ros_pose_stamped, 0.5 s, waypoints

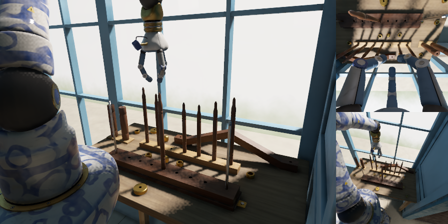R 509 39 319, 0 -1 -100, 50 87 -1, 28, tips 0 -22 147, 19 11 146, -19 11 147. Base. Camera -124 -413 473, 79 51 -34, 53 -85 -4
pose: {position: {x: 0.5086, y: 0.0388, z: 0.3191}, orientation: {x: 0.258, y: 0.966, z: -0.004, w: 0.003}}
gripper: {position: 0.0283}
thumb: {thumb_x: 0.0000, thumb_y: -0.0223, thumb_z: 0.1466}
index: {index_x: 0.0191, index_y: 0.0110, index_z: 0.1463}
middle: {middle_x: -0.0190, middle_y: 0.0114, middle_z: 0.1468}
base: {forward: 0.0000, left: 0.0000, turn_left: 0.000}

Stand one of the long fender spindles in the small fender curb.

pose: {position: {x: 0.5615, y: 0.1426, z: 0.2645}, orientation: {x: 0.258, y: 0.966, z: 0.001, w: 0.001}}
gripper: {position: 0.0285}
thumb: {thumb_x: 0.0000, thumb_y: -0.0224, thumb_z: 0.1467}
index: {index_x: 0.0193, index_y: 0.0112, index_z: 0.1464}
middle: {middle_x: -0.0186, middle_y: 0.0112, middle_z: 0.1465}
base: {forward: -0.0002, left: -0.0001, turn_left: 0.000}
